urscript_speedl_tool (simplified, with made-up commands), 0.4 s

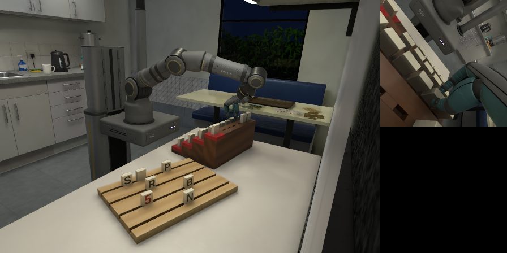R 190 296 998, 14 98 16, -76 0 65, 4, tips 13 27 105, 13 50 106, 6 37 61. Base. Camera 1274, 1 32 95, 100 -4 0

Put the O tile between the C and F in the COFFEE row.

speedl(in_tool([0.002, 0.001, 0.003, 0.00, 0.00, 0.00]), a=5)
rq_move(238)
set_thumb([-0.001, -0.009, 0.002])
set_index([0.000, 0.009, 0.003])
set_middle([0.000, 0.000, 0.000])
set_base([0.000, 0.000, 0.000])
